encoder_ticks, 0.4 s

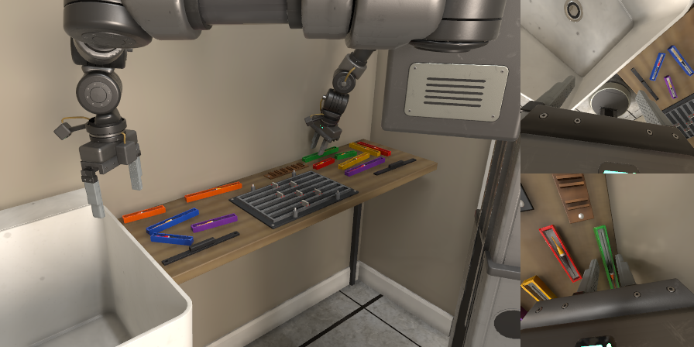R joints 62 72 -123 76 -13 -10 -140, 396 -682 36, 32 -20 -93, 79 -49 37, 31. L joints 92 15 -112 71 -70 9 147, 608 177 225, 0 0 -100, 0 -100 0, 110. Torso joints 844. Base. Camera 100 782 597, 31 -86 -41, -94 -33 -2
2753,2870,650,2913,1898,1930,450,31,3094,2218,770,2853,1253,2149,3720,110,844,0,0,2048

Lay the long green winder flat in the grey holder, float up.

2721,2836,651,2858,1920,1952,462,31,3094,2217,770,2852,1253,2149,3720,110,844,0,0,2048
